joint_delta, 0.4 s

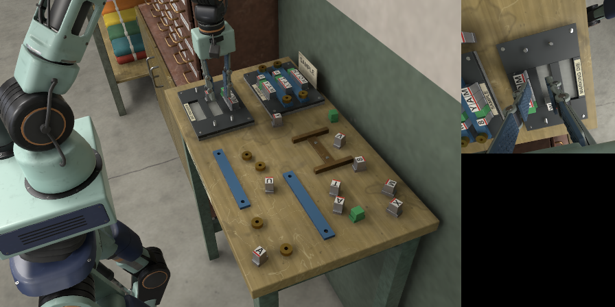R joints -15 36 22 106 -19 42 -42, 431 260 936, -1 0 -100, -100 -1 1, 30. Torso joints 409. Base. Camera 182 -706 1622, 19 71 -68, 94 -34 -9

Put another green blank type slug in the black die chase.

R625479501538501481377500 B500500500
